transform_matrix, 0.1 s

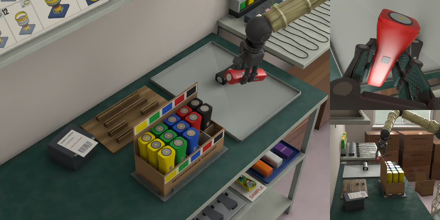R 696 -455 941, 13 -18 -97, 62 -75 22, 39. Base. Camera 601 983 2108, 19 -70 -69, -97 -26 -1
matrix: 0.770 0.624 0.132 0.696 0.638 -0.749 -0.179 -0.455 -0.013 0.222 -0.975 0.941; gripper: 0.039
base: 0.000 0.000 0.000

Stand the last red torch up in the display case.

matrix: 0.831 0.472 0.294 0.690 0.528 -0.836 -0.152 -0.401 0.174 0.281 -0.944 0.966; gripper: 0.033
